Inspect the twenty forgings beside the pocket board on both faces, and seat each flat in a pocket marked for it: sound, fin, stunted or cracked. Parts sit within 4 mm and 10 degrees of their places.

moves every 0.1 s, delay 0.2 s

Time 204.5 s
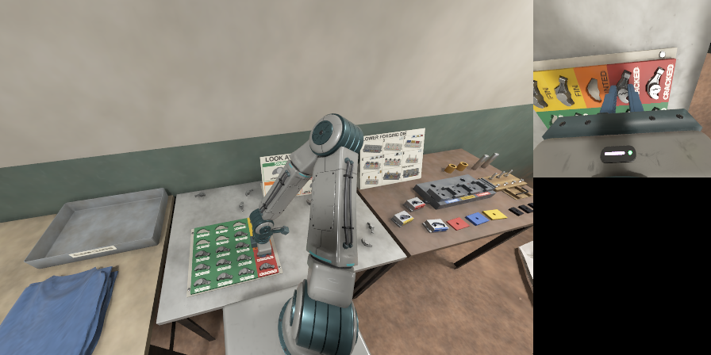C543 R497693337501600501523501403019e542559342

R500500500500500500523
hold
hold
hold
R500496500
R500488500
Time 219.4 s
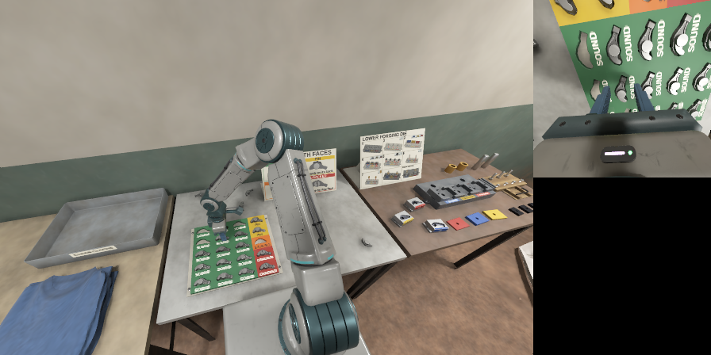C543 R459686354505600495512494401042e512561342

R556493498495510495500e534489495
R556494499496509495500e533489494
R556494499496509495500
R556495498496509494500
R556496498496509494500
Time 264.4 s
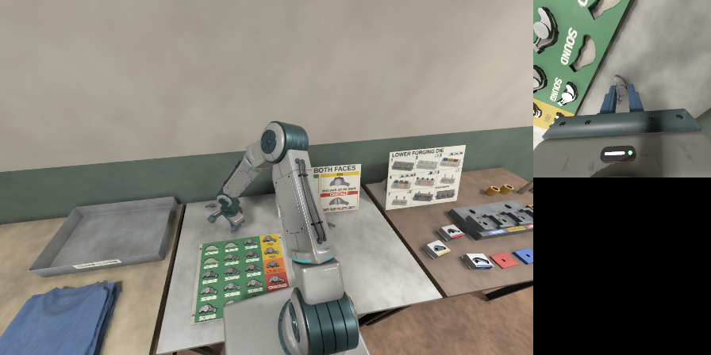C543 R463691366500600501430500571019e512562343

R475488474500518500500
R472493472500518500500
R471496470500518500500e474494485
R472498471500519500500
R475502473499518500500e470497483
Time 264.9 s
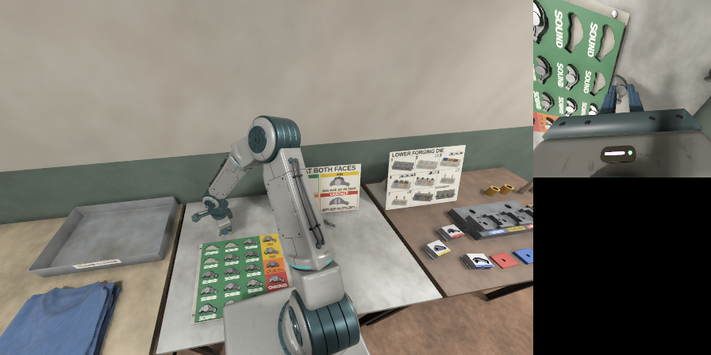C543 R451684353500600501455499589019e500555334

R482508480500515500500e471500484
R490512489500511500500e475503487
R496512495500506500500
R499509499
R501505500
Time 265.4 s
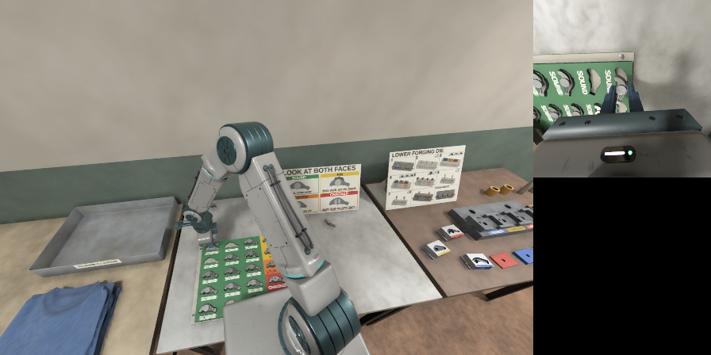C543 R441687343500600500481500598019e487556327

R500501500
hold
hold
R500504500500503500500e494502497
R500508501500506500500e490504496
R500508501e491504497
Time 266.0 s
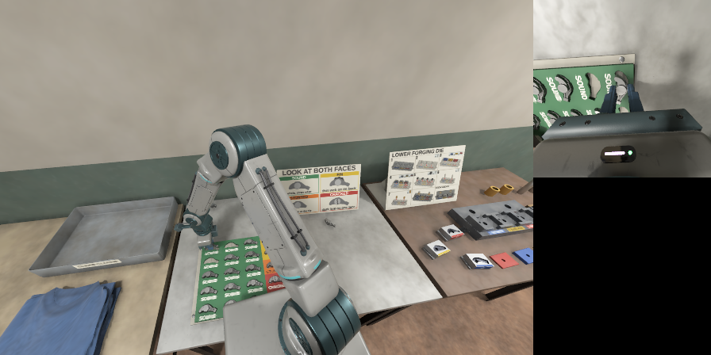C543 R441690342500600500482500598019e485557327

R501506501e494503498
R501503500e497501499
Re499500500
hold
hold
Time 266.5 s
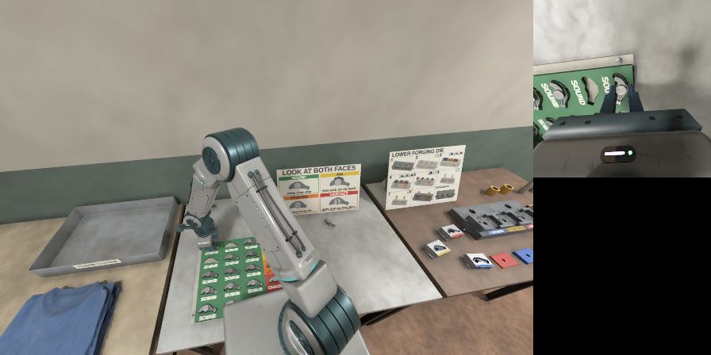C543 R441693343500600500487500599019e482558326

R500500500500500500523
hold
hold
hold
R500498500
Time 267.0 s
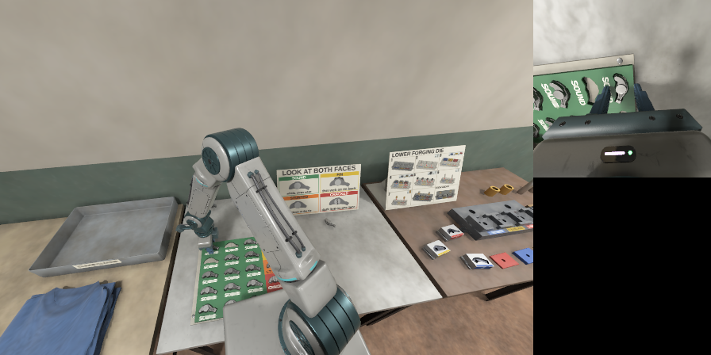C543 R441693343500600500487500599042e482559326

R500492500e501494494
R503485501500501500500e504488490
R517482504500507500500
R534483509499514500500
R546487513499515500500
R551491514499513499500
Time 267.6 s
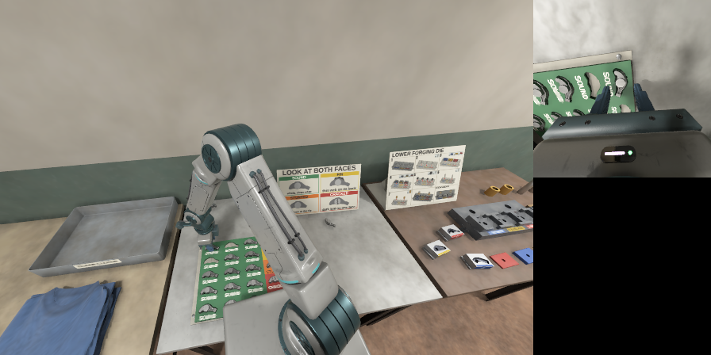C543 R446687344500600500494500600042e488552323

R553493513498511499500
R554495513498511499500
R554496514499511499500e533492506
R553496514500510499500e533493506
R553497513500510499500
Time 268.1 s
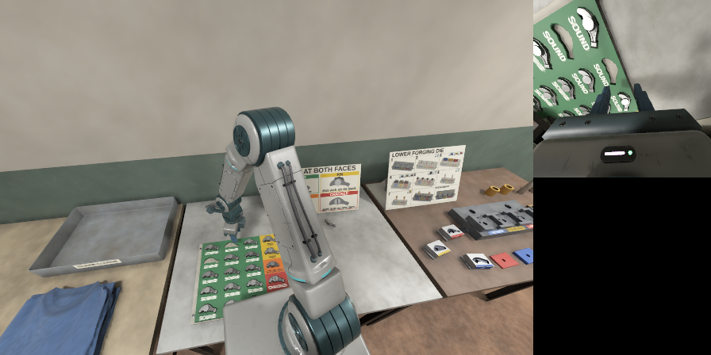C543 R474682351501600498518502598042e505545325

R553498513499510499500
R553498513499510499500
R554499513500510500500
R554500512500510500500
R553500512500510499500e533501502
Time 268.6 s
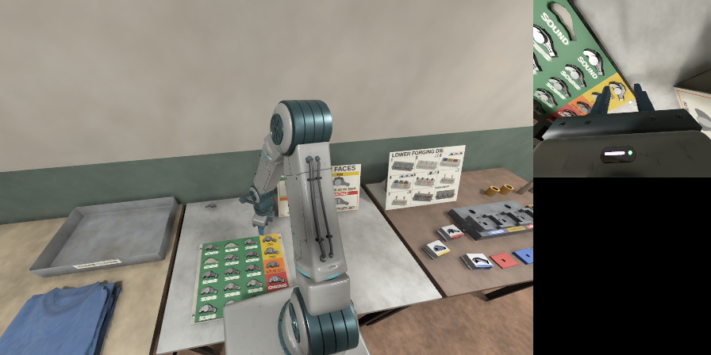C543 R503681359502600496536503593042e522543327

R553500512501510499500
R553501512501510500500
R554501512501511500500
R554502512501511500500
R554503511501510500500
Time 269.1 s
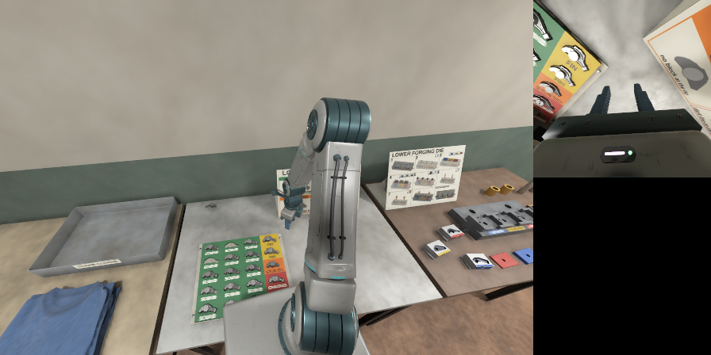C543 R533681366501600497553502585042e540544328

R554504511501511500500e532508501
R553505511501512500500e532510501
R552506511502512500500e530512501
R546508509502511499500e525512502
R536509507501511499500
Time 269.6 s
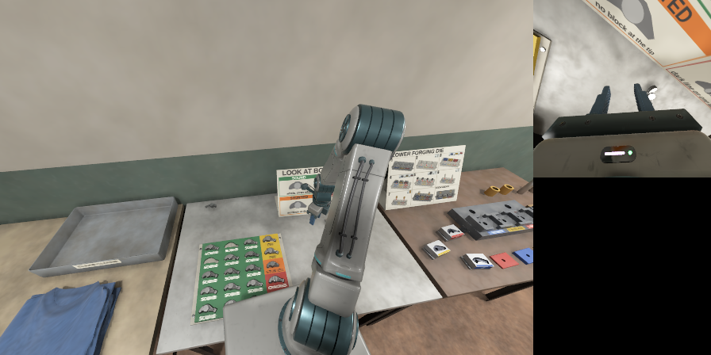C543 R562683372500600499570501571042e557550329

R522508505501509500500
R511506502501507500500
R504503500
hold
hold
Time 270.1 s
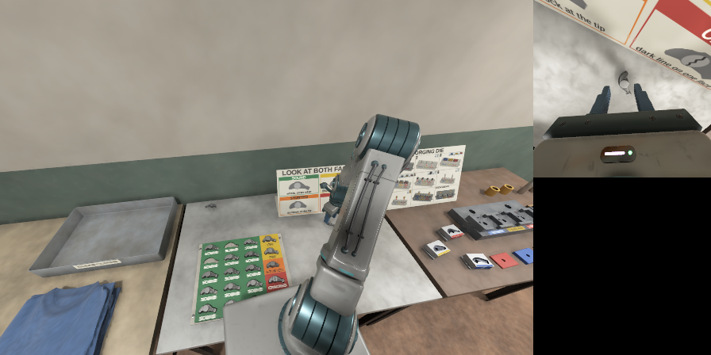C543 R576687375500600501581499559042e563554330

R500500500
hold
hold
R500506501
R501511501500501500500
R501514501
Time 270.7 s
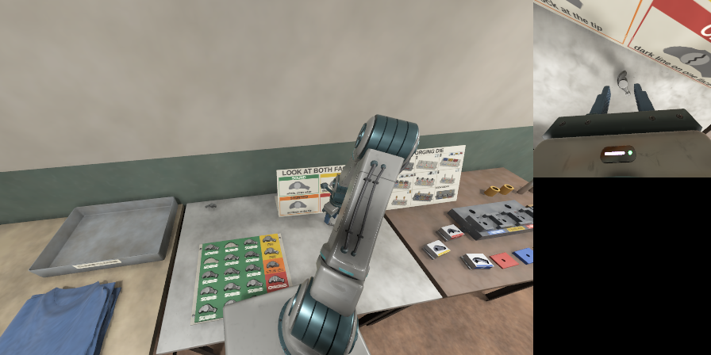C543 R576688375500600501581499559042e563555331

R500513500
R500511500
R500507500
R500504500
hold
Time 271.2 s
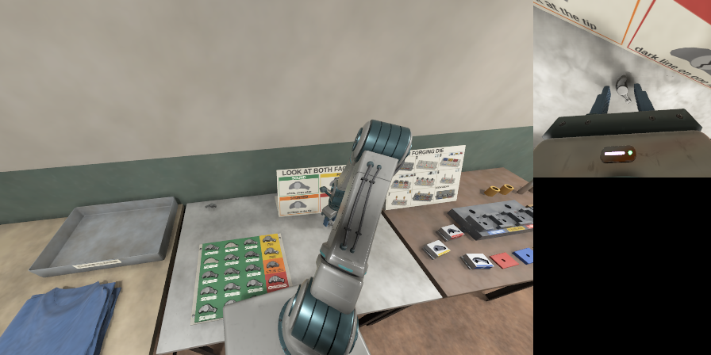C543 R577695375500600501581499558042e564559335

hold
hold
R500500499500500500460
R500500499500500500460
R500499500500500500469
hold
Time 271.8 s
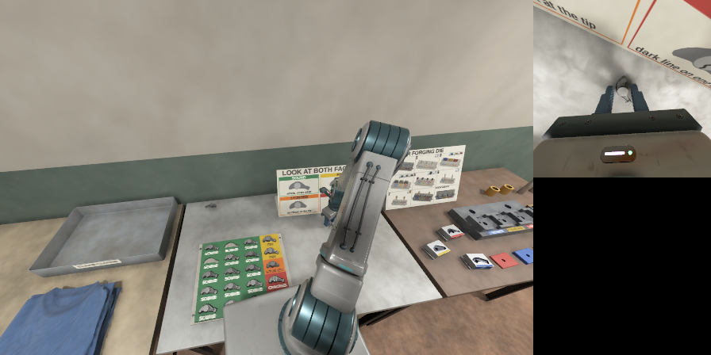C543 R577695375500600501581499558019e564559335

R500495500
R500487500
R499482499500496500500
R497482496499490500500
R495486493499485500500
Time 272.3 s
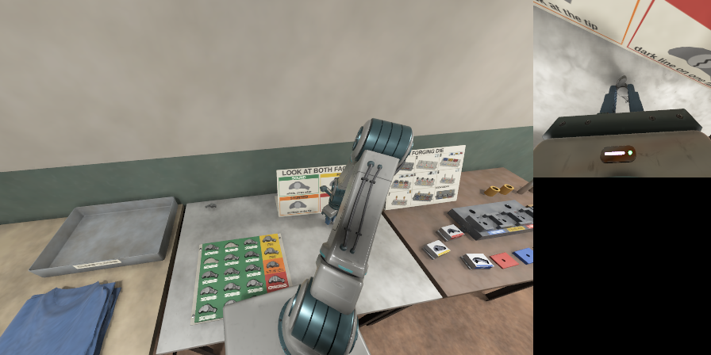C543 R576690375500600501580499560019e563556332

R493492490500482500500
R491498486500481500500
R490500486500481501500e505495492
R489501486500481501500e505497493
R490503486500481500500e503497495
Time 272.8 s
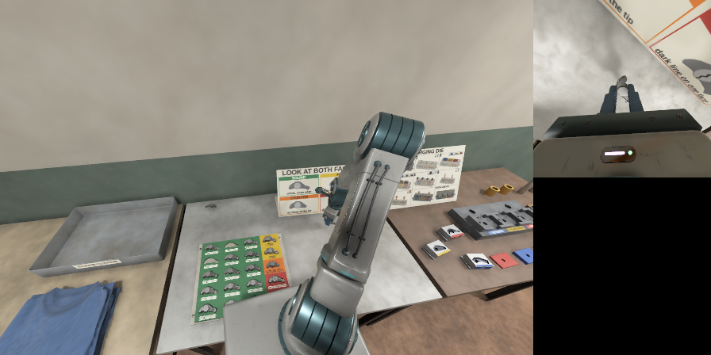C543 R572687369500600500556500583019e563551327

R490505486500481500500
R491506487500481500500
R493509489500483500500
R495513493500486500500
R497514496499491500500
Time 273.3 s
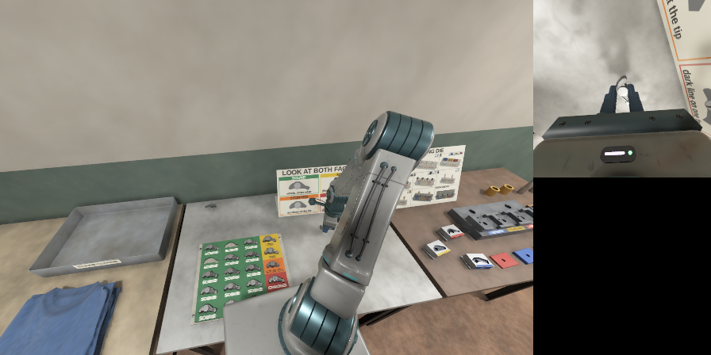C543 R568690362500600501524499597019e564551326

R499512499500496500500
R500507500
hold
hold
hold
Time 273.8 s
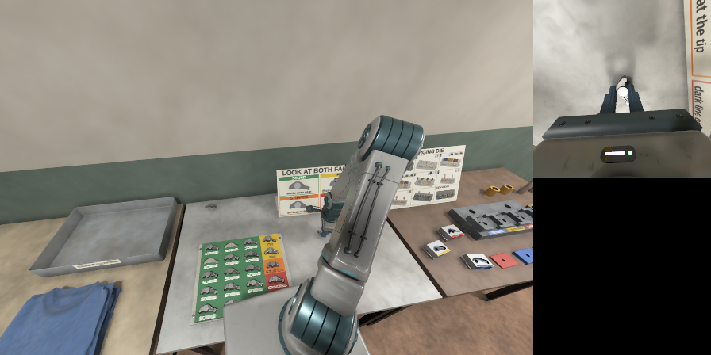C543 R567695361500600501516499599019e564554330

R500500500500500500517
hold
hold
hold
R500500500499500497500
R500501500498500491500
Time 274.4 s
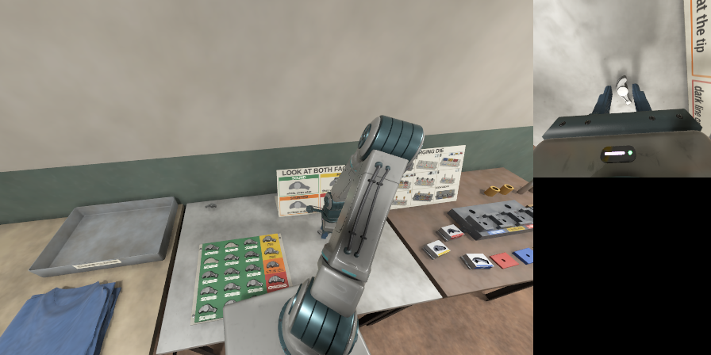C543 R567695361500600501516499599036e564554330

R499501500497500485500
R499500500497500483500
R500499500497500483500
R502499500497500482500
R501499500497500482500
